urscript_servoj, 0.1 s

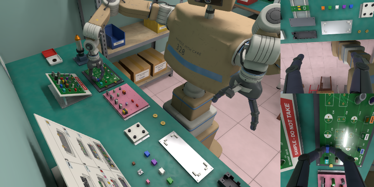R joints 109 42 -125 85 -66 14 -48, 438 -380 33, 0 0 -100, -100 -1 0, 4, tips 0 -10 146, 0 10 146. L joints 170 46 -133 123 -84 50 -120, 274 351 291, 0 0 -100, 0 -100 0, 126, tips 0 75 146, 0 -74 147. Torso joints 425. Base. Camera 785 528 787, -43 -59 -68, -81 59 0
servoj([1.8988, 0.7312, -2.1843, 1.4912, -1.1601, 0.2381, -0.8349]) # right
rq_move(247) # right
set_thumb([0.000, -0.010, 0.146]) # right
set_index([0.000, 0.010, 0.146]) # right
servoj([2.9675, 0.8061, -2.3280, 2.1548, -1.4628, 0.8699, -2.0972]) # left
rq_move(0) # left
set_thumb([0.000, 0.075, 0.146]) # left
set_index([0.000, -0.074, 0.147]) # left
set_torso([0.425])
set_base([0.000, 0.000, 0.0000])

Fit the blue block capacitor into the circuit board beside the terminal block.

rq_move(255) # right
set_thumb([0.000, -0.010, 0.145]) # right
set_base([0.000, 0.000, 0.0001])
